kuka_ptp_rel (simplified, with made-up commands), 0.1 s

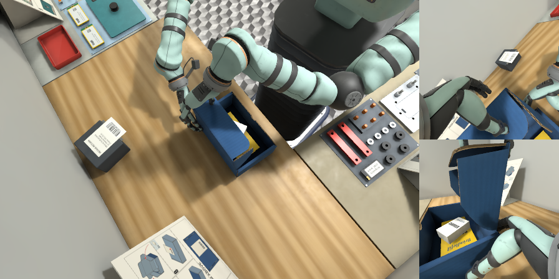R joints 45 41 -52 71 124 -48 4, 517 -100 55, -33 63 -71, 88 47 0, 81, tips 13 -11 103, 18 89 104, 3 89 105. L joints 63 2 -31 77 50 -110 74, 561 -63 217, 1 0 -100, -98 21 -1, 64, tips 12 1 104, 18 -76 106, 4 -75 105. Torso joints 311. Base. Camera 730 184 841, -20 -26 -95, -69 72 -5

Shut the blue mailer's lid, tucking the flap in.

R: PTP_REL {A1 0.07, A2 0.15, A3 -0.03, A4 0.23, A5 -0.06, A6 0.05, A7 0.19}
L: PTP_REL {A1 2.29, A2 0.19, A3 -0.14, A4 -3.59, A5 4.26, A6 -1.06, A7 0.32}
L: GRIP(60.3)
L: SET_thumb({thumb_x 0.0, thumb_y -1.3, thumb_z -0.4})
SET_torso({t1 -0.9})
